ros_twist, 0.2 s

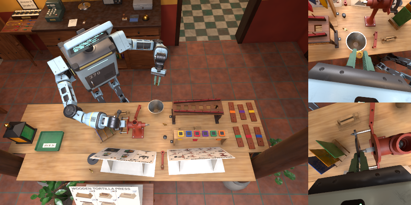R 546 -100 202, -28 20 -94, 59 81 0, 6. L 454 314 291, 34 -46 -82, -81 -59 0, 19. Base. Camera 1187 -167 1454, -44 26 -86, 58 81 -5

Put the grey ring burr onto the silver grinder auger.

right_twist: {linear: {x: 0.012, y: 0.022, z: -0.001}, angular: {x: 0.00, y: 0.00, z: 0.00}}
right_gripper: {position: 0.000}
left_twist: {linear: {x: 0.000, y: 0.000, z: 0.000}, angular: {x: 0.00, y: 0.00, z: 0.00}}
left_gripper: {position: 0.000}
cmd_vel: {linear: {x: 0.000, y: 0.000}, angular: {z: 0.00}}
